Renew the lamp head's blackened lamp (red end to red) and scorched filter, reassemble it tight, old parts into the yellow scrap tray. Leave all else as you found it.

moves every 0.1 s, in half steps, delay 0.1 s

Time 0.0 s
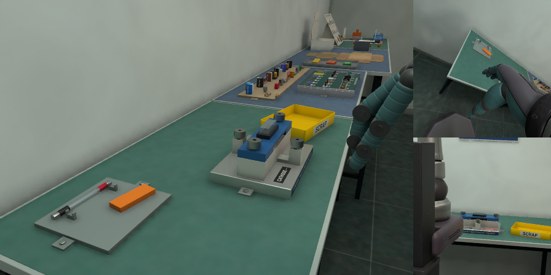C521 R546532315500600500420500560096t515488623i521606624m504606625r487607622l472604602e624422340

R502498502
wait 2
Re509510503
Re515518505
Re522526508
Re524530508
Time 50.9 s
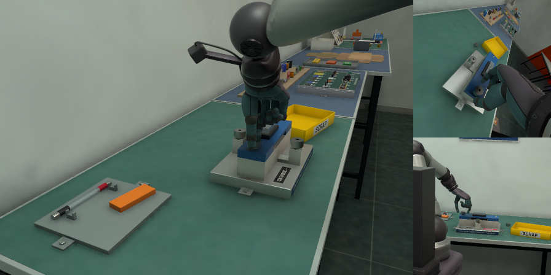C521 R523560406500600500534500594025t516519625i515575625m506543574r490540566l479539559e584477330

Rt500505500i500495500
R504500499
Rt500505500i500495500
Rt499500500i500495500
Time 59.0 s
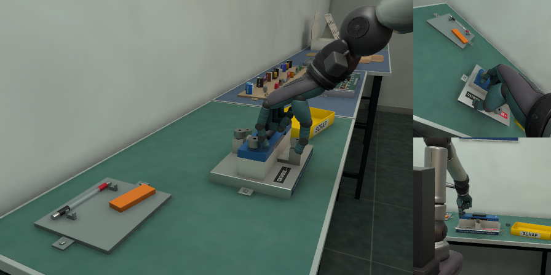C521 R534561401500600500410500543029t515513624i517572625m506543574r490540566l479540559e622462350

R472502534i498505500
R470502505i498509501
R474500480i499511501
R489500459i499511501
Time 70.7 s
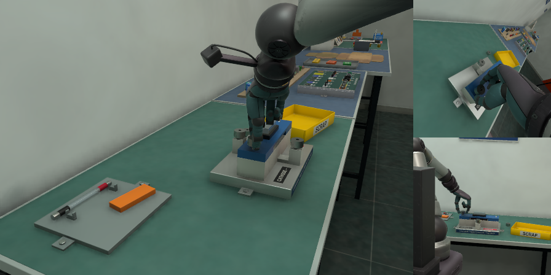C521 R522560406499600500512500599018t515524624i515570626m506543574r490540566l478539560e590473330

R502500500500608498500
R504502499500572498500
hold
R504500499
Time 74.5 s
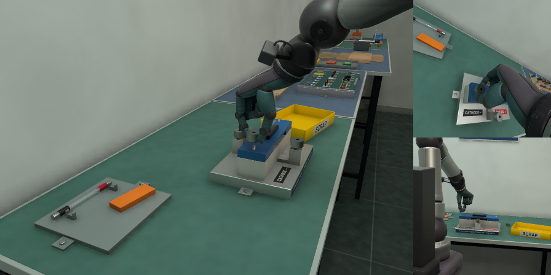C521 R520556405500600500430500571010t516529624i515563625m506545563r489543556l478542551e608464345

R408530484500460500500
R408560484500462500500
R422586486498468502500
R439600489498474502500
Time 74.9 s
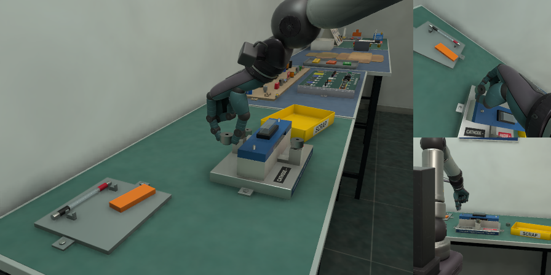C521 R506560403501600500417501555010t515529624i515563625m506545563r489543556l478542551e599468350

R462598493498482502500
R481586495500490502500
R493560497
R500538498
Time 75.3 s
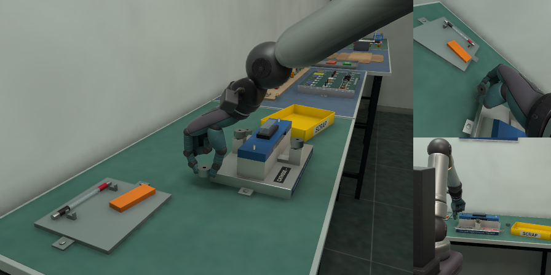C521 R497578401500600500410500544010t514529624i515563625m506545563r489543556l478542551e587475359

R502516500
hold
hold
hold
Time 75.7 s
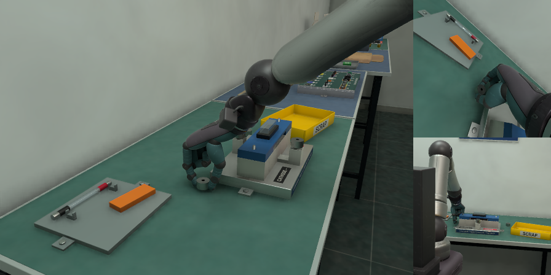C521 R497582401500600500410500544010t514529624i515563625m506545563r489543556l478542551e586476360

hold
R502494502t501509498i502490497
R502490502t501500500i500499500
Rt500498500i500502500
R502494500t500496500i500504500
Rt500491500i500511500m500500502r500499502l500499501
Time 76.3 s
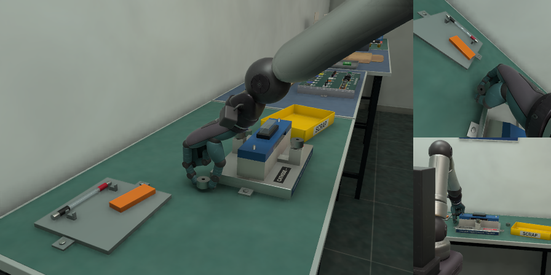C521 R497581401500600500410500544013t515527624i515565626m506545563r489543556l478542551e587476360

Rt500491500m500501504r501496503l501498505
Rt500494500i500507500m500500506r500499505l500499503
Rt500498500m500500506r500499504l501498506
R502492502t500495500i500505500m500499505r500500507
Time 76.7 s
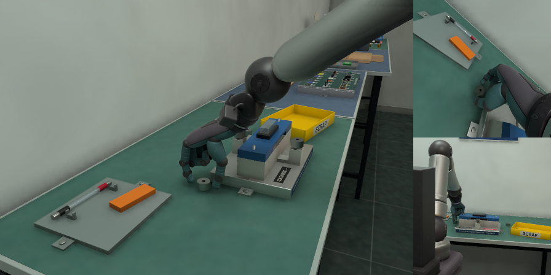C521 R497581401500600500410500544027t515518624i515575626m506545568r490541560l478540554e587476360

R502472502t500483500i500517500m500499505r500499505
R507446503500502500500t500483500m500499504r500500504l500500502
R516416509500514500500
R528402517500530500500r500500501
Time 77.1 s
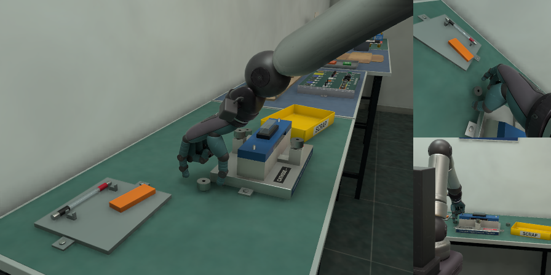C521 R497575401500600500411500545049t515503624i515591626m506544574r490540565l478539559e590473357

R541404527500550500500l501500501
R553420535500564500500i500501500
R561436544500574500500
R566450549500580500500
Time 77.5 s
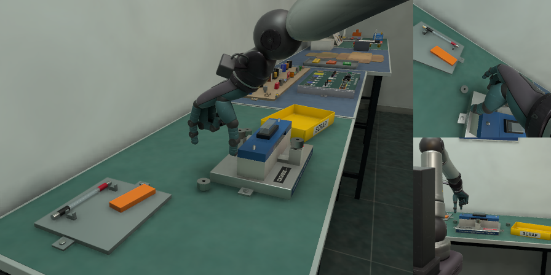C521 R504559406500600500428500569052t515500624i515593626m506544574r490540566l479539560e594470344

R568460551500584500500
R570470550502586498500
R570478550502586498500
R570486552502588498500
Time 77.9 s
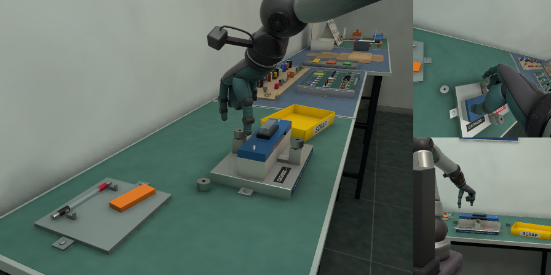C521 R516553415500600500471500596053t515500624i515593626m506544574r490540566l479539560e591471336

R570494552500588500500
R568504551500586500500
R563518544500576500500
R553532537500562498500
